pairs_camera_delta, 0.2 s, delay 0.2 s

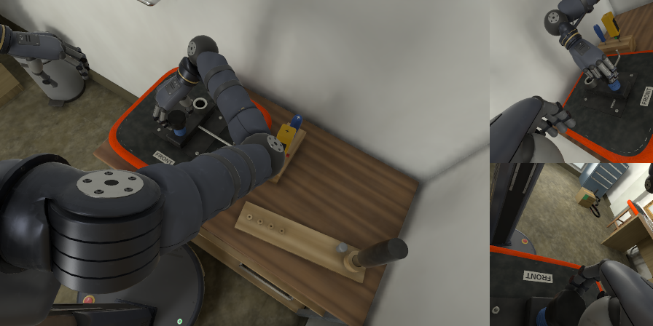R -196 -128 852, -6 42 90, -88 41 -25, 50, tips 15 14 124, 23 78 126, 6 78 125, -10 40 66, -22 39 59. L -438 -211 737, 3 39 92, -93 35 -11, 61, tips 15 -9 125, 21 -85 126, 4 -85 125, -12 -86 122, -27 -88 109. Base. Camera 902, 6 -43 -90

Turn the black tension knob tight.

R: position x=+0 y=-1 z=+0 rotation rx=-1.9 ry=+13.1 rz=+27.6 grip=-17 thumb thumb_x=+1 thumb_y=+17 thumb_z=-2 index index_x=-1 index_y=-7 index_z=-1 middle middle_x=+0 middle_y=-6 middle_z=-1 ring ring_x=+0 ring_y=+0 ring_z=-3 little little_x=+1 little_y=+1 little_z=-2 | L: position x=+0 y=+0 z=+0 rotation rx=+0.0 ry=+0.1 rz=+0.0 thumb thumb_x=+0 thumb_y=+0 thumb_z=+0 index index_x=+0 index_y=-1 index_z=+0 middle middle_x=+0 middle_y=+0 middle_z=+0 ring ring_x=+0 ring_y=+0 ring_z=+0 little little_x=+0 little_y=+0 little_z=+0 | base forward=+0 left=+0 turn_left=+0.0
